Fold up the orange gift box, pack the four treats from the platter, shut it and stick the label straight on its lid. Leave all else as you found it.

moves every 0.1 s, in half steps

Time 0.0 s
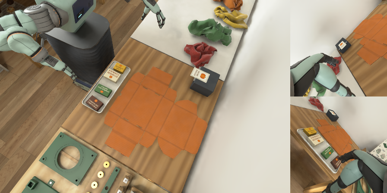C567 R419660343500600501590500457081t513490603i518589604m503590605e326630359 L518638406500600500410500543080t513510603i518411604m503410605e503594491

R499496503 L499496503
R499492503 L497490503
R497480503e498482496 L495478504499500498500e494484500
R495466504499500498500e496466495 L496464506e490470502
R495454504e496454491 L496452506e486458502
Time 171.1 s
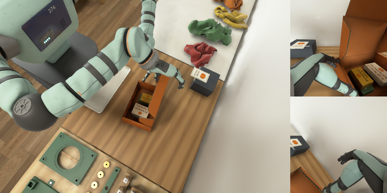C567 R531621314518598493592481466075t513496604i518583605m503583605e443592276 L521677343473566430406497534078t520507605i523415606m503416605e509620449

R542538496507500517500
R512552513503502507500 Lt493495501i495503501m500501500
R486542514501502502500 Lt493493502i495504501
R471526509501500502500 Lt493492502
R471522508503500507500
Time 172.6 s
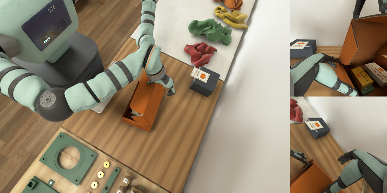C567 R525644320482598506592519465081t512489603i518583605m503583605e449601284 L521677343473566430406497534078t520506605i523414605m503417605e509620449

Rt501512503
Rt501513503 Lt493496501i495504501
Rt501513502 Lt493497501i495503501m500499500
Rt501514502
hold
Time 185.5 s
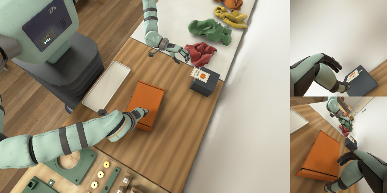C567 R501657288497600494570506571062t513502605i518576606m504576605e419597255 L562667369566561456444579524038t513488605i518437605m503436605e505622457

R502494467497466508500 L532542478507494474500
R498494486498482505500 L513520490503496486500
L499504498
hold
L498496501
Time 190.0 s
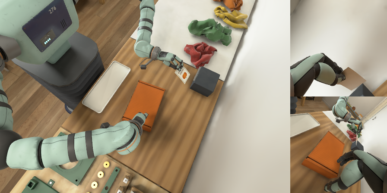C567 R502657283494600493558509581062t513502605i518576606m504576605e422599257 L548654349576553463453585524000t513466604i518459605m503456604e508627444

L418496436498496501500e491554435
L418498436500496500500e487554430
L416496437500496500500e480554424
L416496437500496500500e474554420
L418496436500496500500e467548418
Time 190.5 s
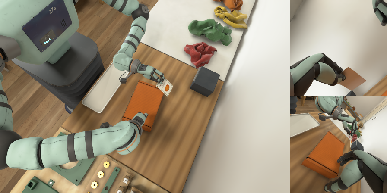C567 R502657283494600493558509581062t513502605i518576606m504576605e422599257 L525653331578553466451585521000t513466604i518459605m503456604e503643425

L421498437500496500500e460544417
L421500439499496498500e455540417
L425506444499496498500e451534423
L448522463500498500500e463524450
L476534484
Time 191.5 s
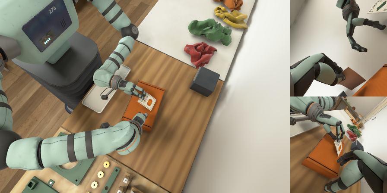C567 R502657283494600493558509581062t513502605i518576606m504576605e422599257 L507660316579553469451585520000t513466604i518459605m503456604e490654404

Lt503489496i498510496
L500496504
L498496505500498500500
hold
Li501509496
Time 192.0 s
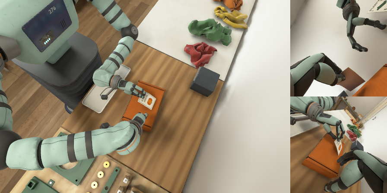C567 R502657283494600493558509581062t513502605i518576606m504576605e422599257 L507659317579553469451585520000t512467604i516459605m503456604e489655404

hold
hold
R516504528493496505500 L501498497500502500500
R533514556486492508500 L503498490500504500500
R536516563482490509500 L504506494498504501500
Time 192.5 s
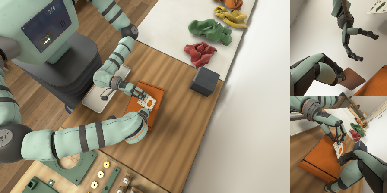C567 R506660290490599486554517583062t513502605i518576606m504576605e428599261 L507660315579553468451585520000t513467604i518459605m503456604e490654403

R531512554484492509500 L504514500
R517504532491496506500 L502518504
R503498512 L497520503
L488520503
L483520505e494506500
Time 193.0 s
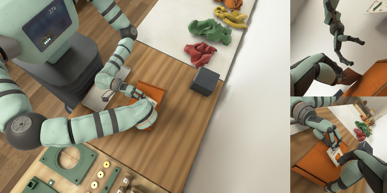C567 R509661295487597481551523583062t513502605i518576606m504576605e436599267 L507666315578553467451585520000t513467604i518459605m503456604e488656404

L485520506
L490516506
L491512506
L493508505
hold
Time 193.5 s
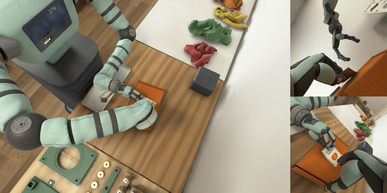C567 R509661295487597481551523583062t513502605i518576606m504576605e436599267 L504670316578553467451585520000t513467604i518459605m503456604e487658404

hold
L498498501
hold
Lm501502500
hold
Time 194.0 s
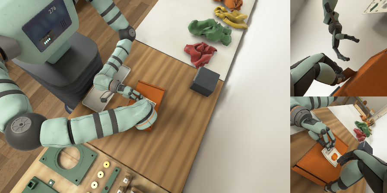C567 R509661295487597481551523583062t513502605i518576606m504576605e436599267 L504670316578553467451585520000t513467604i518459605m504456605e486658404

hold
R498496505
hold
hold
hold
R502508514 L497498499500496500500
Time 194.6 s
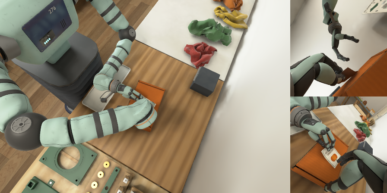C567 R509661296487597481551523583062t513502605i518576606m504576605e436599267 L504670316578553467451585520000t513467604i518459605m504456605e486658404

R507520527 L496498495500492500500
R508524531 L495496493500488500500
R507520527 L495496493500488500500
R502510516e511506511 L495498493500488500500
R499502507e504498505 L495498493500488500500
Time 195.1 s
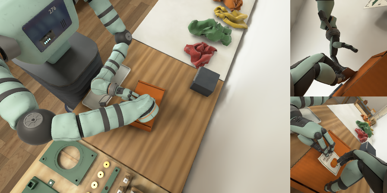C567 R511666302487597481551523583062t513502605i518576606m504576605e439602271 L504671314581553476449585515000t513467604i518459605m504456605e481660399

L497496497500492500500
hold
hold
L499498503
R499498503
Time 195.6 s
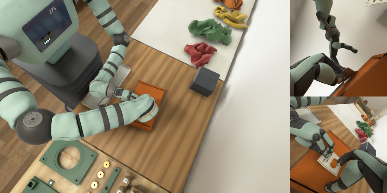C567 R511667302487597481551523583062t513502605i518576606m504576605e439601271 L503670314582553479449585513000t513467604i518459605m504456605e479661397

R500510500
R502524499 Lt504488496m500503498
R500528500
R499524498
R500512500
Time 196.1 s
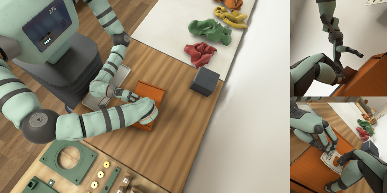C567 R512672302487597481551523583061t513502605i518576605m504576605e440605272 L503670314582553479449585513000t514466604i518458605m504456604e479661397

hold
hold
Lt502492497i499508497m500501499
Rm499502501 Lt501497499i499503499
Lt500501500i500499500m500499500
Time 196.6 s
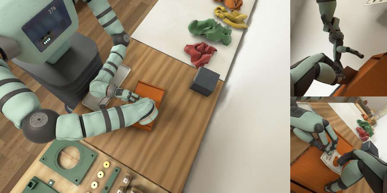C567 R512672302488598481551522583061t513502605i518576605m504575605e440606272 L503670314582553478449585513000t514467604i518458605m504456604e479661397

Ri500502500 Lt500501500
Rm499503501 Lt500502500i500497500m500497500
Lt500502500i501493501m500497500
Lt500505499i500490500m500494500
Rm499503501 Lt500511500i500484501m500490501
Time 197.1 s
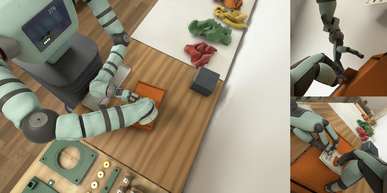C567 R512672302488598481551522583061t513502605i518576606m504575605e440606272 L503670314582553478449585513005t513471604i518455606m504452604e479661397

Rm499504501 Lt500512500i500489499
Lt499510499
Ri500503499 Lt499506499m499498500
L496496502
Rm499505501
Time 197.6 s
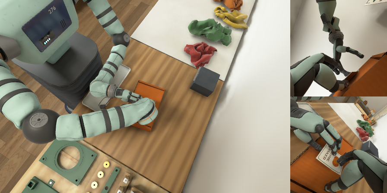C567 R512672302488598481551522583062t513502605i518577605m504575605e440606272 L504671314582553479449585513026t513483604i518444605m503444605e479661397

Ri499500500 Lt499501500m500499500
Ri500499501 L494498502t499500500
Ri500498501m498506501 L493500503t499499500
L487500505t499498501
L475496512
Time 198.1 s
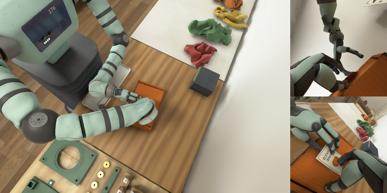C567 R512672302488598481551522583062t513502605i517578605m503576605e440606272 L502671314582553478449585513026t512482604i518444605m503443605e478662398

Ri500498500 L470492521501502502500t500498501
L499480541503504507500t501497500e524500538
L538470562503504514500t501497500e553486563
Rm500505501 L563466570504506516500e561476577
Ri500501500 L573466569505506517500e561468581
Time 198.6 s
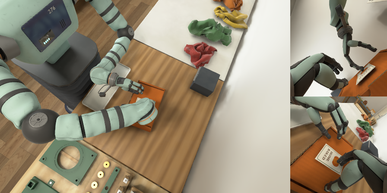C567 R512672302488598481551522583061t513502605i518576605m503577605e440606272 L505666327576561477442579518023t513479605i518444605m503443605e486660411

R498506501 L575464569507506517500e559458582
L573464568506506515500e553452584
Rm500506501 L570464567504506516500e549444584
L567466564504506516500e541438580
L556472553505504513500e529444566
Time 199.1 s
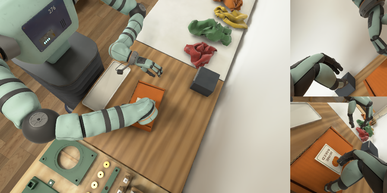C567 R512672302488598481551522583062t513502605i518576606m503576605e440606272 L525657345563573475431568526022t513478605i518444605m503443605e500646435

L542480539504502509500e520456548
L521488520502502504500
L506494504
hold
hold
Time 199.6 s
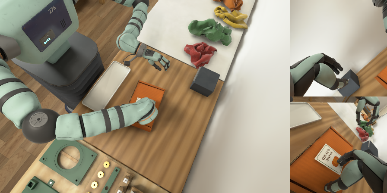C567 R512672302488598481551522583062t513502605i518576605m503576605e440606272 L531655350560576476429565528022t513478605i518444605m503443605e503640441

Rm500507501
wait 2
Rm501507501 L499498498
hold
L497498499
Ri501500499
hold
R496498500m500508501
R496486502i500500501
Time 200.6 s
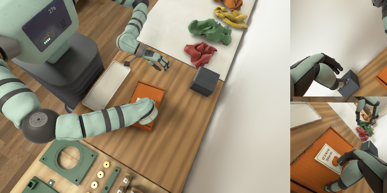C567 R512672301488597481551522583062t513502605i518576605m504577606e440606272 L531655350560576476429565528022t513478605i518444605m503443605e503640441

R487480505i499500501
R470480512m500499499
R463490515m500494499
R470506510
R483516505m500496500 L498498501
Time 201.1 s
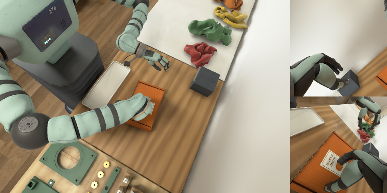C567 R506670304488597480551523583063t513502605i518576606m504578605e436603268 L531655350560576476429565528022t513478605i518444605m503443605e503640441

R494518502
R498514501
R497508499
R495500498
R493486499e500486500
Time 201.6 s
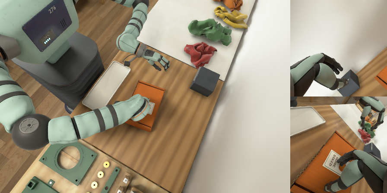C567 R506672304488597481551523583061t513502605i517576606m503576605e436604268 L531655350560576476429565528022t513478605i518444605m503443605e503640441

R484478504
R468478513
R463490515
R472506511
R485518506
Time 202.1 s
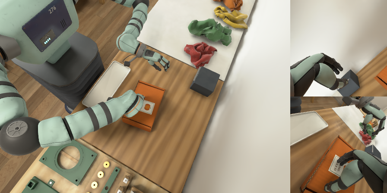C567 R499670307488597480551523583062t513502605i517576606m504577605e433600264 L531655350560576476429565528022t513478605i518444605m503443605e503640441

R492520501
R498514501
R498508501
R497492497
R496462495
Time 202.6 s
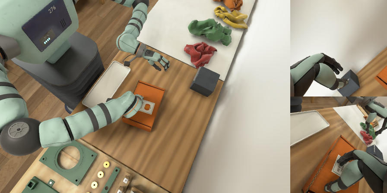C567 R498672307488597481551523583061t513502605i517576606m504576605e432601264 L531655350560576476429565528022t513478605i518444605m503443605e503640441

R489434483503506497500
R473424459509516490500e446452462
R457430437512526487500e416462448
R447444422516532485500e396478445
R444454415517532484500
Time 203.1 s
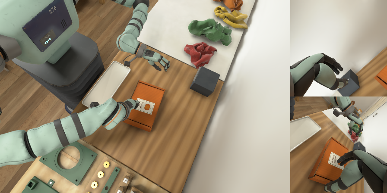C567 R491655294495599491567510574062t513502605i517576606m504576605e414591253 L531655350560576476429565528022t513478605i518444605m503443605e503640441

R446456414519532484500
R452464424516530487500
R461472442513524490500
R475480465508514493500
R490490487503506497500
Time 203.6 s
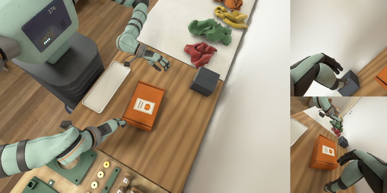C567 R480647276507600504583492555062t513502605i517576606m504576605e389590247 L531655350560576476429565528022t513478605i518444605m503443605e503640441

hold
hold
hold
hold
hold
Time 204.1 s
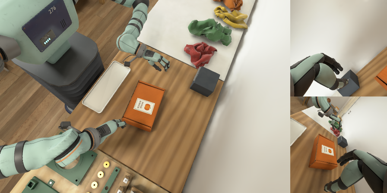C567 R480647276507600505583492555062t513502605i517576606m504576605e388590247 L531655350560576476429565528022t513478605i518444605m503443605e503640441

hold
hold
hold
hold
hold
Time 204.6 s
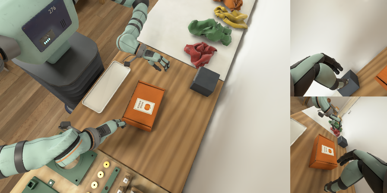C567 R480647276507600505583492555062t513502605i517576606m504576605e388590247 L531655350560576476429565528022t513478605i518444605m503443605e503640441

done
